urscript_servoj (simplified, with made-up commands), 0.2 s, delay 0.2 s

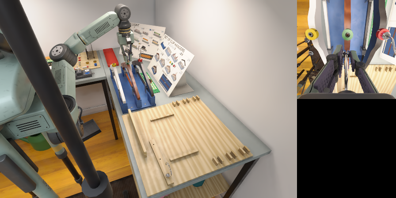R joints -89 111 69 79 71 114 94, 588 374 251, 0 -2 -100, 100 -4 0, 15. Torso joints 603. Base. Camera 376 -520 681, 27 73 -63, 93 -37 -3
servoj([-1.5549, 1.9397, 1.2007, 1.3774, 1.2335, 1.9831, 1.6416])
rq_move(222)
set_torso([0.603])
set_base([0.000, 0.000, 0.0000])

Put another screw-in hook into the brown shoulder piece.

servoj([-1.5204, 1.9471, 1.2327, 1.2413, 1.2928, 1.9948, 1.7653])
rq_move(255)
